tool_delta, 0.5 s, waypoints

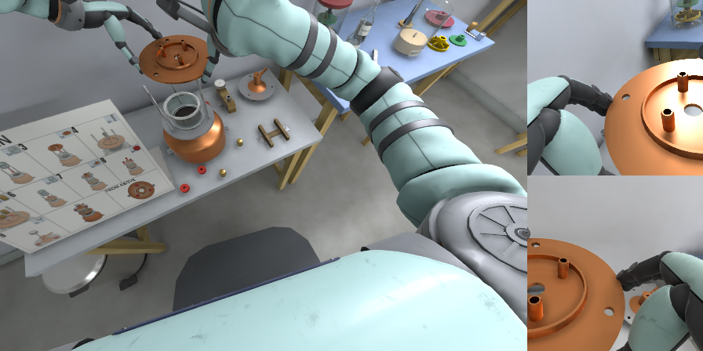R -103 261 378, -50 86 10, 16 -2 99, 81, tips 9 -12 101, 19 83 106, 6 90 105. L -229 261 396, 48 88 -6, -15 2 -99, 81, tips 10 11 101, 19 -85 105, 6 -89 105. Base. Head -16 56. Camera 560, 5 92 39, 100 -6 0

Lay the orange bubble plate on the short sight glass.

R532488529499501502491t508506502i504492501m500500500 L464507490498501504490t507495501i503511502m500500500
